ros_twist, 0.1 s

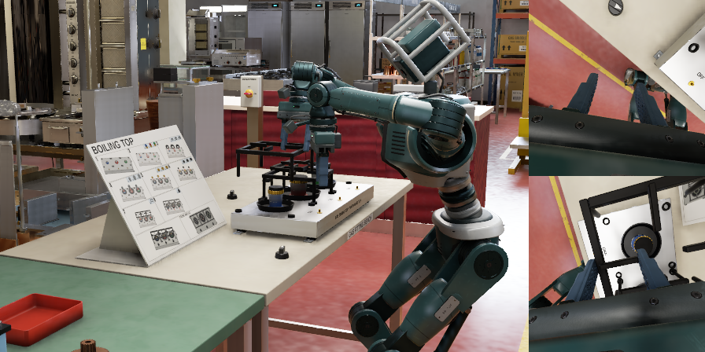R 432 121 1058, 13 26 -96, 90 -44 1, 56. L 385 362 1012, -1 0 -100, 0 -100 0, 53. Base. Camera 603 2192 1362, -4 -98 -18, -100 4 0

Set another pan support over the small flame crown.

right_twist: {linear: {x: 0.001, y: 0.002, z: -0.058}, angular: {x: 0.00, y: 0.00, z: 0.00}}
right_gripper: {position: 0.046}
left_twist: {linear: {x: 0.000, y: 0.000, z: 0.000}, angular: {x: 0.00, y: 0.00, z: 0.00}}
left_gripper: {position: 0.053}
cmd_vel: {linear: {x: 0.000, y: 0.000}, angular: {z: 0.00}}
